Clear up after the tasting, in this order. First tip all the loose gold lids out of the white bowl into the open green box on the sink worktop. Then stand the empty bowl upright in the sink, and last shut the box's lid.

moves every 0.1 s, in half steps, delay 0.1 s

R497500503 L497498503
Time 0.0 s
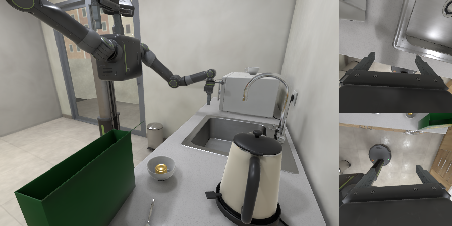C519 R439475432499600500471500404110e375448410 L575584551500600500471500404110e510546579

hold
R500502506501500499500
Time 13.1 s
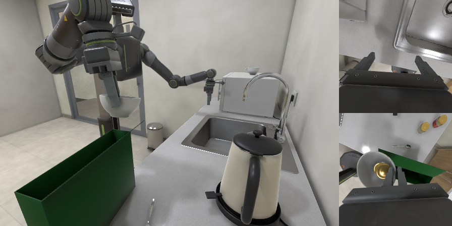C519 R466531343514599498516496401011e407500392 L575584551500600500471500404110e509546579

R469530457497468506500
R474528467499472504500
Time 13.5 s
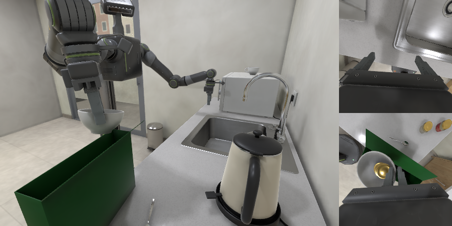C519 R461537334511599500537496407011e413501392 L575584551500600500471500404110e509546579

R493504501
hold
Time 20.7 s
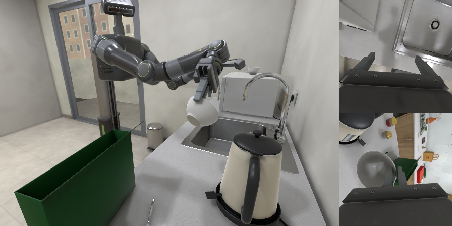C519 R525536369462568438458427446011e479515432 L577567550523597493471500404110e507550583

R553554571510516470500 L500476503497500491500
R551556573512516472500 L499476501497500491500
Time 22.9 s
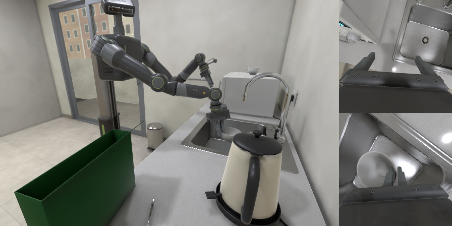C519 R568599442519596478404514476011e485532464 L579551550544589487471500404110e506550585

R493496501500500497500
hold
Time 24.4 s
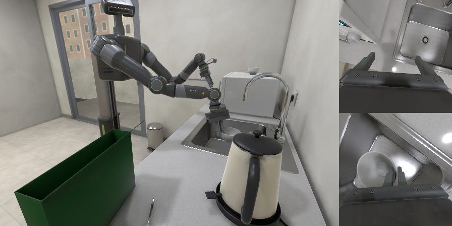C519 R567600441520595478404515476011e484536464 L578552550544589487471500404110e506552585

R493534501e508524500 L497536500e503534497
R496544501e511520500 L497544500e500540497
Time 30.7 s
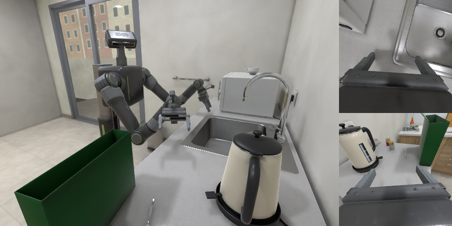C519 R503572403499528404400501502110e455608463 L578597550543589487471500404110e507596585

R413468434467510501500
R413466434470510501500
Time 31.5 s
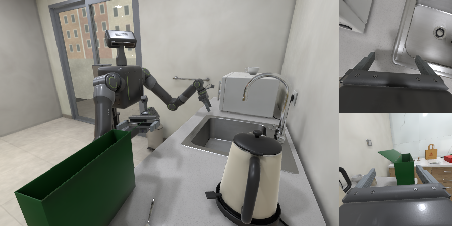C519 R468557373485482403401505514110e413603424 L578597550544589487471500404110e507596585

R480486488493504501500
R493494498497502500500
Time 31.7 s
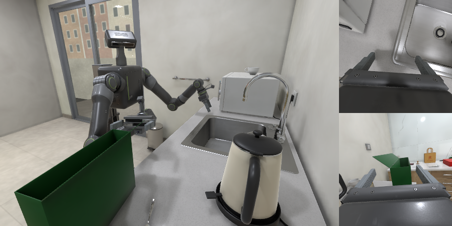C519 R466555372484480403401505515110e411602422 L578597550544589487471500404110e507596585

hold
R500498503
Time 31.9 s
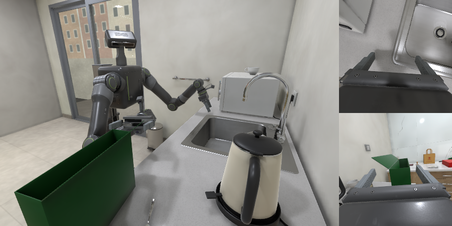C519 R465555371484479404401505516110e410601421 L578597550543589487471500404110e507596585

hold
R497496500
R496496493
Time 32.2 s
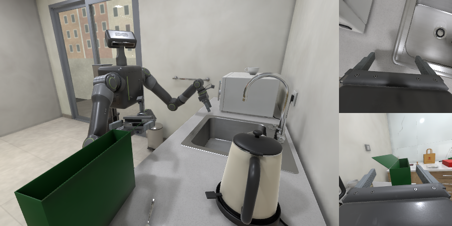C519 R466555371484479404401505515110e410601421 L578597550544589487471500404110e507596585

R493494482
R490492473
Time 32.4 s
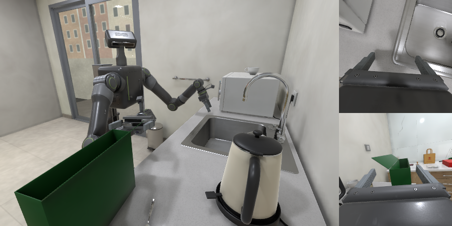C519 R465555370484479404401505515110e408599419 L578597550544589487471500404110e507596585

R489492466
R488492462
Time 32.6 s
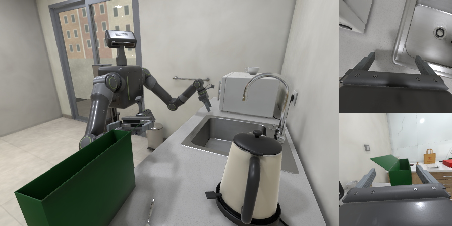C519 R464554366484479404401505515110e406595415 L578597550544589487471500404110e507596585

R488490462
R491490467500500497500
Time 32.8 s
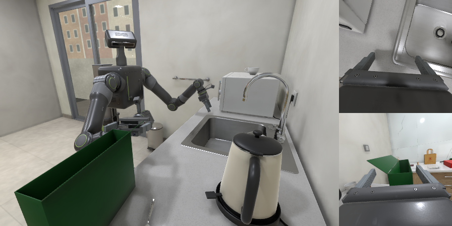C519 R464554363484479404401505516110e405593413 L578597550544589487471500404110e507596585

R495488477499498487500
R497482491496494479500
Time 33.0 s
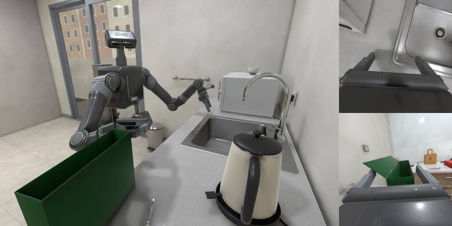C519 R463553358483479404401507515110e403588409 L578597550544589487471500404110e507596585

R497480503495494472500
R494480508493492467500
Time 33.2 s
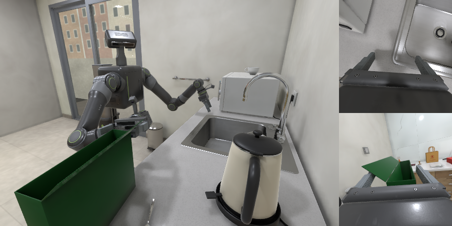C519 R463551357484479404402517513110e403586408 L578597550544589487471500404110e507596585

R493482510493492465500
R490488510493492465500
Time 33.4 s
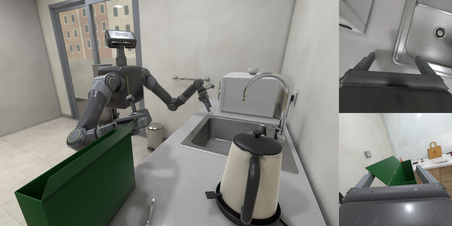C519 R462549357484479403405530509110e402585407 L578597550543589487471500404110e507596585

R490492507493492465500
R489498506493492465500
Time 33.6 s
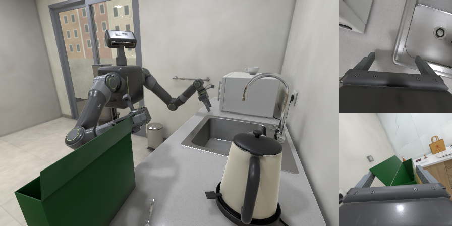C519 R461548358484479403410543506110e401584407 L578597550544589487471500404110e507596585

R486502505493494465500
R483504503492494466500
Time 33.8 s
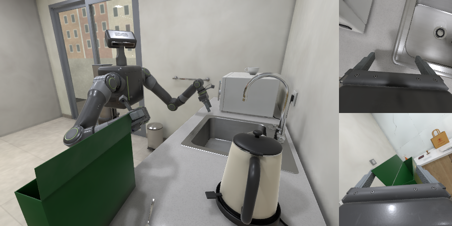C519 R460549358484480403416555502110e399584407 L578597550544589487471500404110e507596585

R482504501492492466500
R482504501495492466500
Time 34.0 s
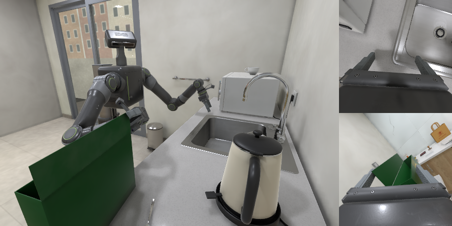C519 R458549358484479404424565498110e397583406 L578597550543589487471500404110e507596585

R482506501495492466500
R480514500493492465500
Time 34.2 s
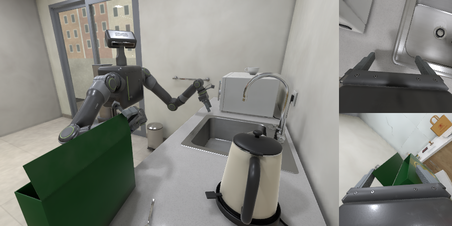C519 R457550358484479403434575495110e394581406 L578597550544589487471500404110e507596585

R480518497493494465500
R480522494495494469500
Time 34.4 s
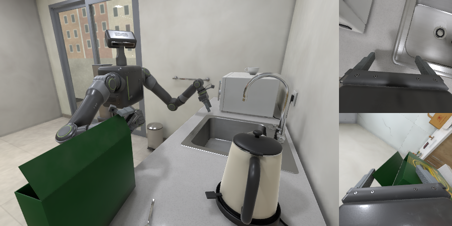C519 R455552358484479403445583491110e392581406 L578597550544589487471500404110e507596585

R482526493495494472500
R482530493496496476500
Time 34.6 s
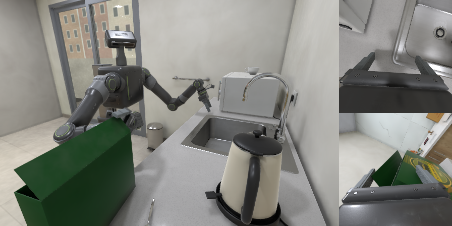C519 R453555357484479403455589488110e389581406 L578597550543589487471500404110e507596585

R486532497496496482500
R492528500497496486500
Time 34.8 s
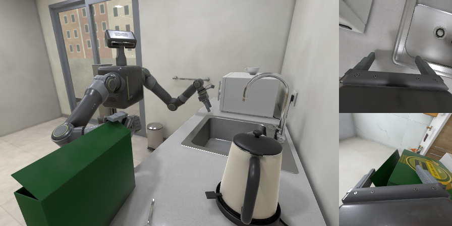C519 R451559356484479404464592486110e387582408 L578597550544589487471500404110e507596585

R493524501499498490500
R494520503
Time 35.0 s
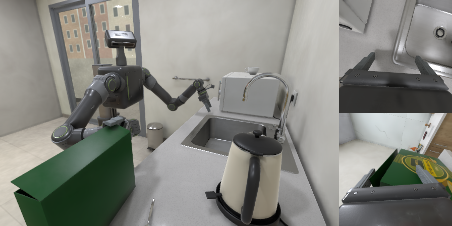C519 R450561356484479403468593485110e387583409 L578597550544589487471500404110e507596585

R496514504499500496500
R497508503
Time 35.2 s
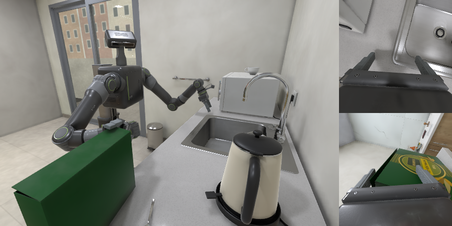C519 R450564356484479404470594485110e386586411 L578597550544589487471500404110e507596585

hold
hold
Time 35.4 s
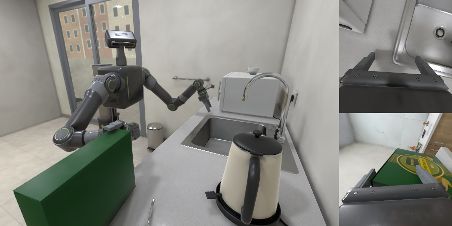C519 R450565356484479404471594485110e386586411 L578597550544589487471500404110e507596585

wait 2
R499498504
R501498504
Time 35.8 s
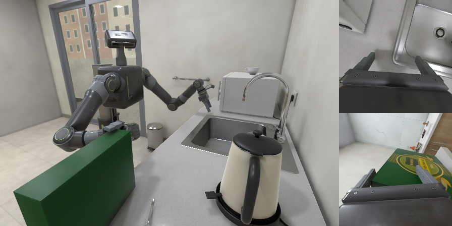C519 R450565356484479404471594485110e386586411 L578597550544589487471500404110e507596585

R501498504
R501498504
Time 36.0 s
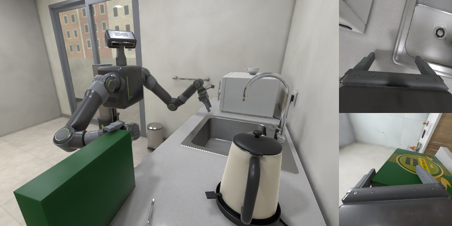C519 R450565356484479404471594485110e387587411 L578597550544589487471500404110e507596585

hold
hold
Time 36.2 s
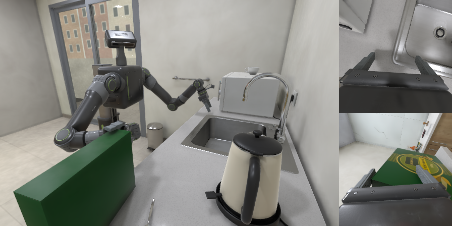C519 R451565356484479404471594485110e387587411 L578597550544589487471500404110e507596585

R494494503
R491488506
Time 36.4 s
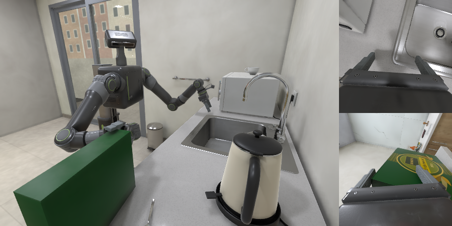C519 R451565356484479404471594485110e387587411 L578597550544589487471500404110e507596585

R493484515
R494486528
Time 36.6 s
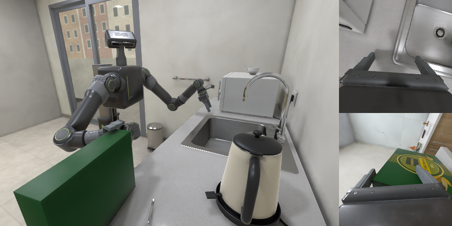C519 R450564357484479404471594485110e386585411 L578597550544589487471500404110e507596585

R499496545
R505504559
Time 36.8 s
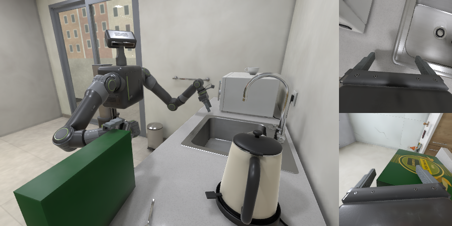C519 R449563360484479404471594485110e387588413 L578597550544589487471500404110e507596585

R509508564
R509510561
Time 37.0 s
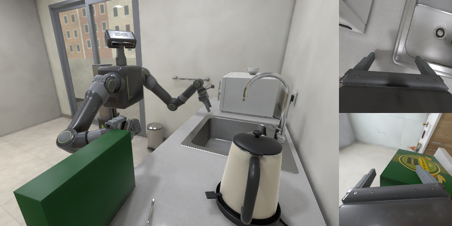C519 R450564367484479404471594485110e389596418 L578597550544589487471500404110e507596585

R506508547
R502504531
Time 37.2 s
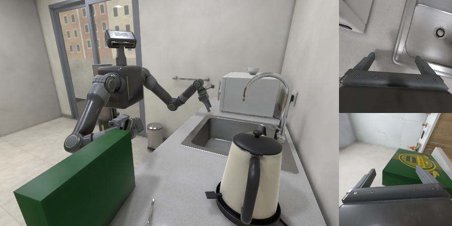C519 R451565373484479404471594485110e392602424 L578597550543589487471500404110e507596585

R501500516
R500498506
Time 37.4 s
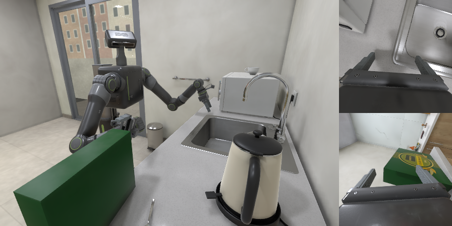C519 R452566376483479404471594485110e393603426 L578597550543589487471500404110e507596585

hold
hold
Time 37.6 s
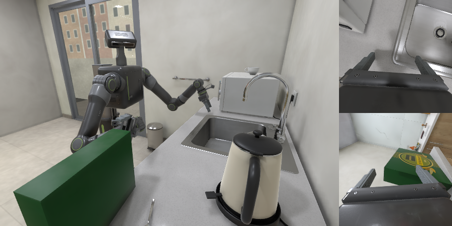C519 R452566376484479404471594485110e393604426 L578597550544589487471500404110e507596585

hold
R497498503
R499500501
R499500501
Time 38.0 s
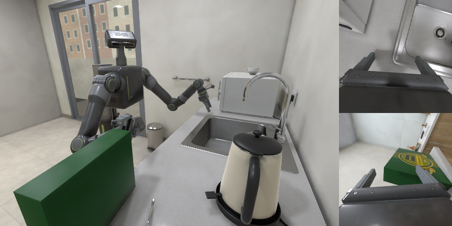C519 R452566376484479404471594485110e393604426 L578597550544589487471500404110e507596585

hold
hold
